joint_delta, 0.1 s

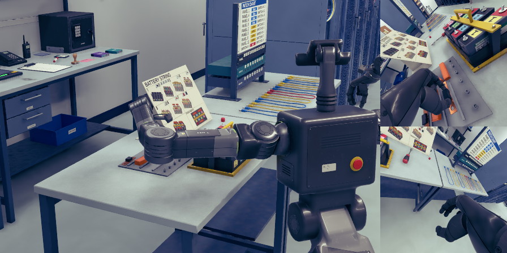R joints 119 89 -75 123 95 -88 25, 368 -368 206, 1 0 -100, 99 17 1, 32, tips 15 24 124, 24 71 126, 6 70 125, -10 40 66, -22 39 60. L joints 124 88 -112 94 115 -66 -40, 438 455 67, 0 -1 -100, -73 68 -1, 12, tips 15 -26 124, 15 -63 125, 7 -44 64, -10 -41 57, -21 -41 52. Torso joints 228. Base. Camera -1399 940 792, 90 -30 -31, -31 -95 0

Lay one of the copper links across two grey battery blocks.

R500500500500500500500501t500500501i500500500m500500500r499500500l500500499 L511478533571473492607488t502479493i504521492m500499499r499499499l500500500 B500500500
